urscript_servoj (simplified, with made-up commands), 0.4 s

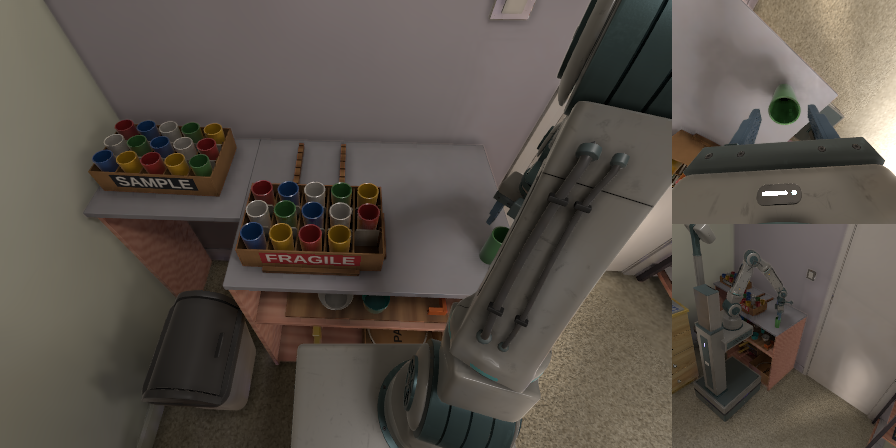R joints 16 18 -20 125 9 39 6, 391 -213 113, 1 0 -100, -74 -68 0, 67. Torso joints 483. Base. Head 0 54. Camera -4 150 685, 58 0 -81, 0 -100 0
servoj([0.2706, 0.3054, -0.3436, 2.1804, 0.1655, 0.6728, 0.1005])
rq_move(99)
set_torso([0.483])
set_base([0.000, 0.000, 0.0000])
set_head([-0.0003, 0.9496])

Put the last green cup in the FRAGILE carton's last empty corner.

servoj([0.2910, 0.3589, -0.3227, 2.2011, 0.2008, 0.6012, 0.0688])
set_base([0.000, 0.000, 0.0001])
